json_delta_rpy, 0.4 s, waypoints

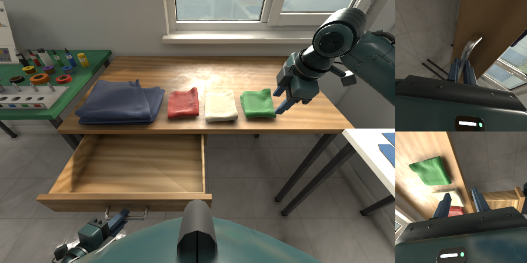R 511 -232 939, 35 6 -94, -93 10 -34, 50. L 287 220 679, 82 -34 -45, 48 1 88, 12. Base. Head 0 46. Camera 110 0 1228, 70 0 -72, 0 -100 0

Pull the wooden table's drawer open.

{"right": {"position": {"x": 0.0, "y": 0.2, "z": 0.1}}, "left": {"position": {"x": -11.7, "y": 1.0, "z": -1.0}, "rotation": {"roll": 0.1, "pitch": 0.3, "yaw": 0.1}, "grip": 0.05}, "base": {"forward": 0.3, "left": 0.1, "turn_left": 0.0}}
